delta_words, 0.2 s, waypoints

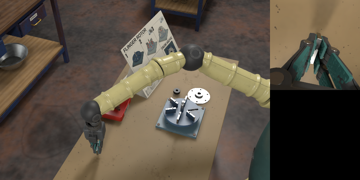R -187 1150 817, 1 100 0, 99 -1 -11, 7. Base. Camera 2030, -1 70 71, 100 2 0

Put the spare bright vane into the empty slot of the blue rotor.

R right 42 up 19 away 20 ccw 7 close 7 B501500500
